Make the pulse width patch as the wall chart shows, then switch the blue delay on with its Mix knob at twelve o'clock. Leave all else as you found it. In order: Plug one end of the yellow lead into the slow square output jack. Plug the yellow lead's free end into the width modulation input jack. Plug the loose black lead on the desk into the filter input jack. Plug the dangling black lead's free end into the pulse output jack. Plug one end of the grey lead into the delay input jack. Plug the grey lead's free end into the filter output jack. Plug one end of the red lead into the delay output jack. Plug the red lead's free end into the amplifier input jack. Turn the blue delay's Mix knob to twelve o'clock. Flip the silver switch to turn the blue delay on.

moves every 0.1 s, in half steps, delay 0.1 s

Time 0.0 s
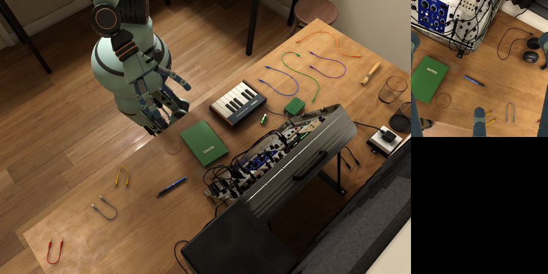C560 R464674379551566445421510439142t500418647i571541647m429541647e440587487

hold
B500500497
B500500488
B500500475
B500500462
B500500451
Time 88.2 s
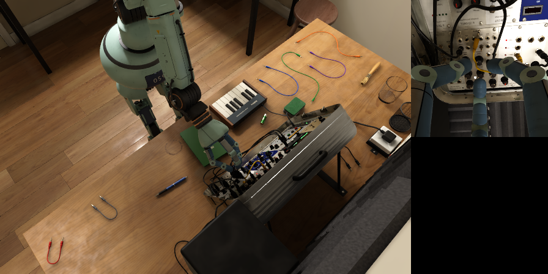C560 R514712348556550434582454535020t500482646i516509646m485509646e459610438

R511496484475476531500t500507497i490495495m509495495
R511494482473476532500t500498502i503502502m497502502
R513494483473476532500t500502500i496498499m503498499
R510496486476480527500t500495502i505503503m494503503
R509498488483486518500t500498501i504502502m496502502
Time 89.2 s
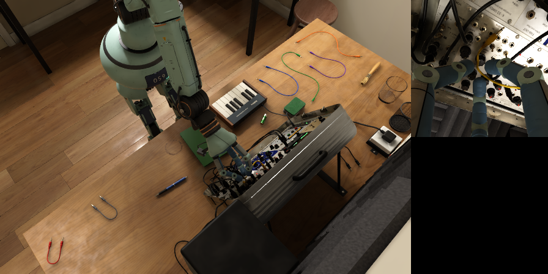C560 R520712341556550434577497563017t500484646i514508646m486508646e462615434

hold
hold
hold
Rt500504500i496498500m503498500
hold
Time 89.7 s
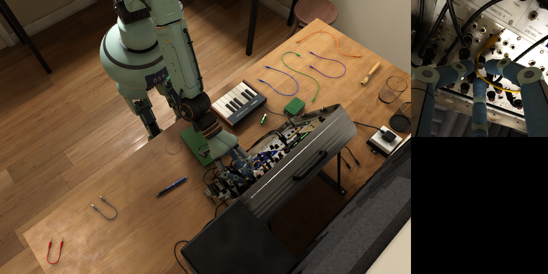C560 R520712340556550434577497563017t500484646i514508646m486508646e462615434

Rt500504500i496498500
Rt500504500i496497500m504498500
Rt500504500i496497500
Rt500504500i496497500m504498500
Rt500505500i495497500m504497500
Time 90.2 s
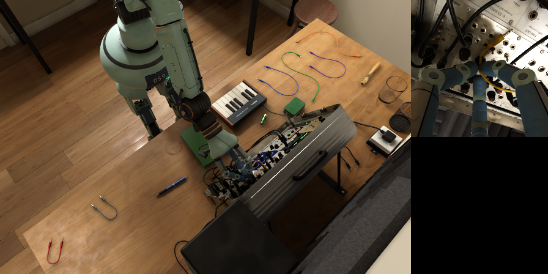C560 R520712340556550434577497563005t500490647i508505647m490506647e462615434

Rt500505500i495497500m504497500
Rt500506499i494497499m505497499
Rt500508499i493496499m506496499
Rt500507498i497498498m507496498
Rt500508496i491495495m508495496
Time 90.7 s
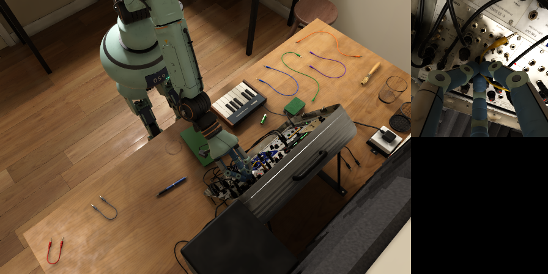C560 R520712340556550434577497563002t500492649i507504649m491505649e462615434

Rt500516491i482489488m517490489
Rt500522487i474484481m524485482
Rt500523486i472484479m525484481
hold
R500500500
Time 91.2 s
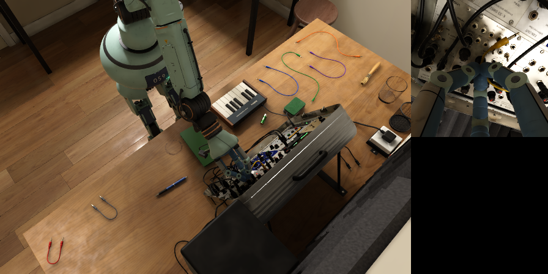C560 R520712340556550434577497563000t500493648i506504649m495505647e462615434

Ri474485480
R497496503
R492490514
R490484522
R489484526
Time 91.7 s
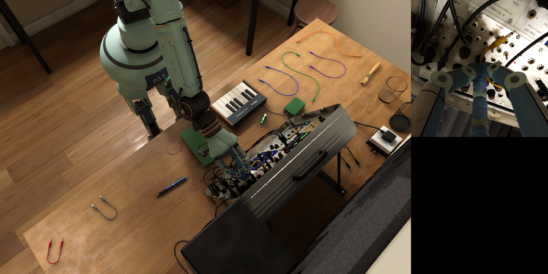C560 R519711342556550434577497563000t500494648i505503648m495504647e461613436

R491484526m522486483
R492486529
R496486530
R498486531
R501488527
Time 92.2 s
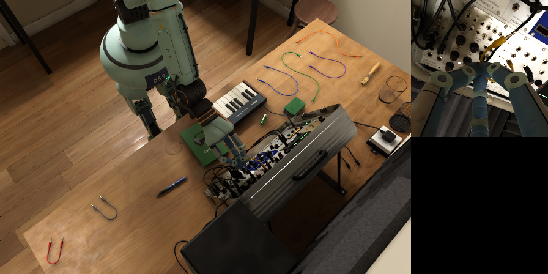C560 R517707350556550434577497563000t500494648i505503648m495504647e460607442

R501490525
R501494519
hold
R499498502
hold
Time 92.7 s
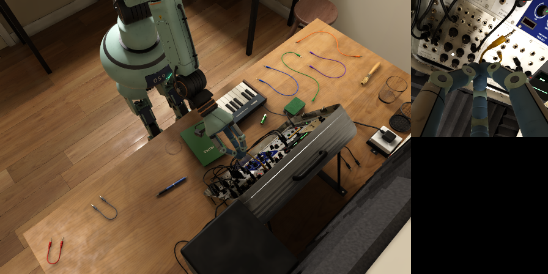C560 R518705355556550434577497563000t500494648i505503648m495504647e459605445

hold
Rt500521487
Rt500515490i480488485m517490487
Rt500501495i495497493m503498495
Rt500489499i509505498m491505500
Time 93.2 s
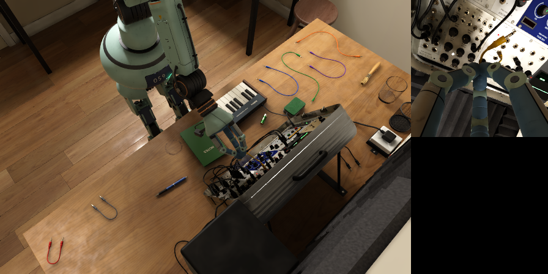C560 R518705355556550434577497563000t500493648i505503648m495503647e459605445

Rt500487500i512507499m488507501
Rt500485501i514508500m487508502
Rt500493501i508505501m492504501
Rt500499500i503502500m498501500
Ri499500500
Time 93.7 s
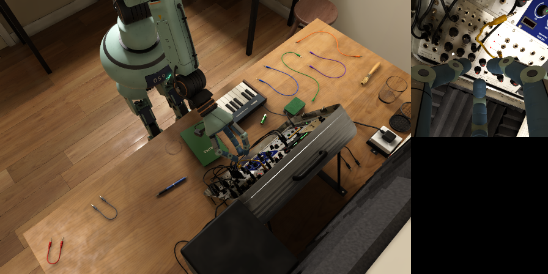C560 R517705355556550434577497563026t500479647i518510646m482510647e459605445

hold
hold
hold
hold
hold
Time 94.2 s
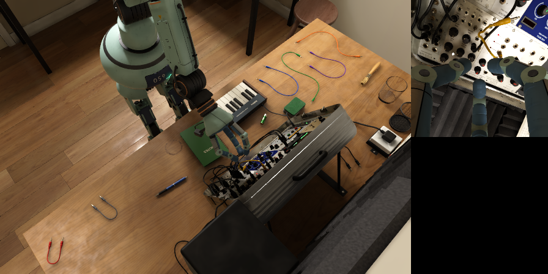C560 R518705355556550434577497563024t500480647i517510646m483510647e459605445

R498500499509502498500
R494500500522504496500
R490502499533508492500
R487502501541512493500
R486502498541512493500
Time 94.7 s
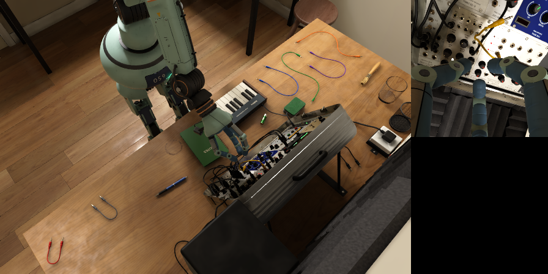C560 R516705355556559442580482558023t500480647i517510646m483510647e457604445

R484502498539512492500
R484502498541512493500
R484502498546512492500
R484506500550514491500
R486510498552516491500
